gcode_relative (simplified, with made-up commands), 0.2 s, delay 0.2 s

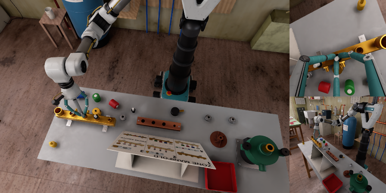R 559 -484 101, 26 11 -96, -73 -62 -27, 10, tips 0 -13 199, 12 1 197, -9 1 195. Base. Camera 825 -108 947, -44 -9 -89, -18 98 -2

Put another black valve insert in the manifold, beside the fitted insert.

G91 G1 X-2.1 Y0.7 Z9.0 A-0.3 B-0.2 C0.3 S13.9
